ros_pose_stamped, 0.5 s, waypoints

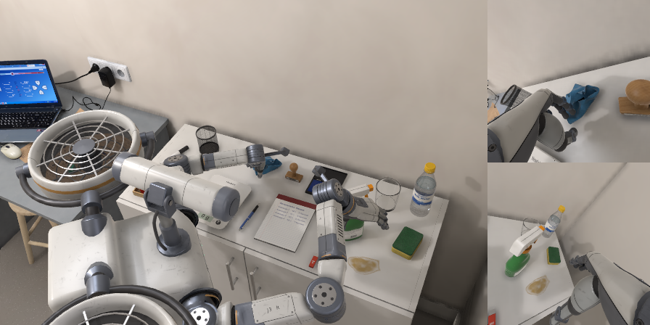R 531 9 232, 0 0 -100, 100 0 0, 96, tips 15 -12 123, 21 106 124, 4 106 125, -13 107 122, -28 104 102. L 385 503 29, -1 2 -100, -17 -99 -2, 24, tips 13 -27 122, 25 -66 127, 6 -67 125, -10 -41 66, -22 -39 60. Camera 95 -703 1303, 14 70 -70, 95 -29 -10
right_pose: {position: {x: 0.5313, y: 0.0087, z: 0.2321}, orientation: {x: 0.707, y: 0.707, z: 0.000, w: 0.000}}
right_gripper: {position: 0.0960}
right_thumb: {thumb_x: 0.0149, thumb_y: -0.0120, thumb_z: 0.1231}
right_index: {index_x: 0.0211, index_y: 0.1056, index_z: 0.1242}
right_middle: {middle_x: 0.0039, middle_y: 0.1063, middle_z: 0.1253}
right_ring: {ring_x: -0.0126, ring_y: 0.1067, ring_z: 0.1216}
right_little: {little_x: -0.0282, little_y: 0.1043, little_z: 0.1022}
left_pose: {position: {x: 0.3852, y: 0.5026, z: 0.0286}, orientation: {x: -0.996, y: 0.085, z: 0.005, w: 0.008}}
left_gripper: {position: 0.0240}
left_thumb: {thumb_x: 0.0134, thumb_y: -0.0273, thumb_z: 0.1225}
left_index: {index_x: 0.0254, index_y: -0.0660, index_z: 0.1269}
left_middle: {middle_x: 0.0059, middle_y: -0.0666, middle_z: 0.1249}
left_ring: {ring_x: -0.0099, ring_y: -0.0406, ring_z: 0.0658}
left_little: {little_x: -0.0215, little_y: -0.0390, little_z: 0.0596}

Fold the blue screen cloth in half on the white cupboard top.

right_pose: {position: {x: 0.5313, y: 0.0087, z: 0.2323}, orientation: {x: 0.707, y: 0.707, z: 0.000, w: 0.000}}
left_pose: {position: {x: 0.3877, y: 0.5153, z: 0.0152}, orientation: {x: -0.996, y: 0.086, z: 0.005, w: 0.008}}
left_gripper: {position: 0.0233}
left_thumb: {thumb_x: 0.0149, thumb_y: -0.0279, thumb_z: 0.1240}
left_index: {index_x: 0.0238, index_y: -0.0656, index_z: 0.1248}
left_middle: {middle_x: 0.0058, middle_y: -0.0656, middle_z: 0.1249}
left_ring: {ring_x: -0.0099, ring_y: -0.0402, ring_z: 0.0661}
left_little: {little_x: -0.0213, little_y: -0.0390, little_z: 0.0597}
